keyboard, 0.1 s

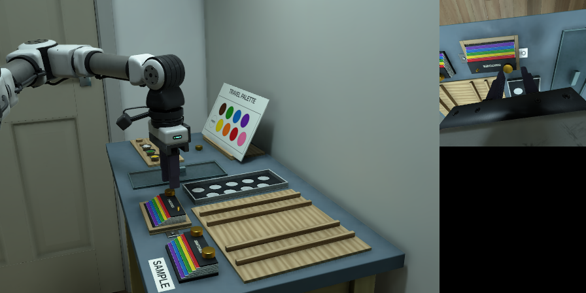R -112 345 833, 0 100 0, -45 0 89, 35. Base. Camera 407, -1 31 95, 100 2 0

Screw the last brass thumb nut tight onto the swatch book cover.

> d2 r2 w17 q9
